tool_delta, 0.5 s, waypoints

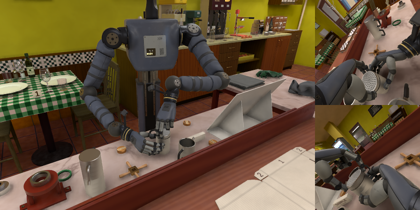R 5 553 802, 96 21 20, 21 0 -98, 56, tips 15 11 124, 21 82 126, 4 82 125, -13 79 122, -28 78 110. L 20 505 803, 2 100 2, 35 -2 94, 57, tips 15 -8 125, 24 -80 125, 6 -80 125, -10 -43 56, -22 -42 51. Base. Camera 611, 0 42 91, 100 1 0

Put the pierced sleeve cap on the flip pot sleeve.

R501504500524500494486t502527495i500484498m500492499r500497500l500501500 L501500501501500609485t501473496i499513498m500514497r500500500l500500500 B500500500
